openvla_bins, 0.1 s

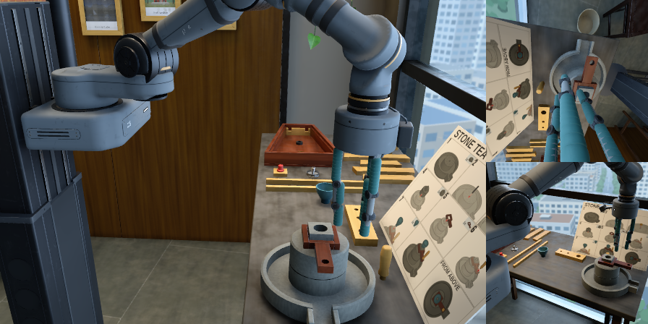R 199 102 747, 0 93 37, -69 27 -67, 44. Base. Camera 545, 0 -93 -37

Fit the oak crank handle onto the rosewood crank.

142 129 140 129 139 131 88 128 128 128
